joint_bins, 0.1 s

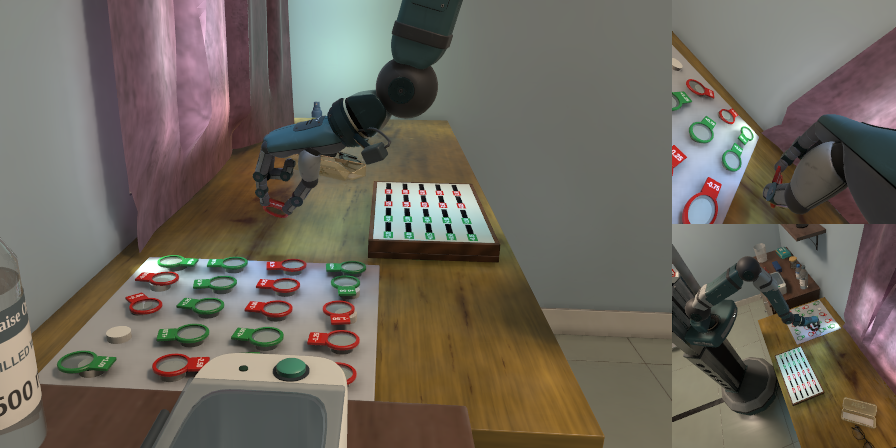R joints -19 57 109 -41 -10, 630 202 99, 35 1 -94, 84 43 32, 9, tips 15 29 124, 16 61 125, 7 45 63. Torso joints 714. Base. Camera 85 833 354, 54 -77 -33, -82 -58 0

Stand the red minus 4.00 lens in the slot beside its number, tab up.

139 127 131 127 147 0 128 128 128 128 128 128 128 128 128 128 128 128 128
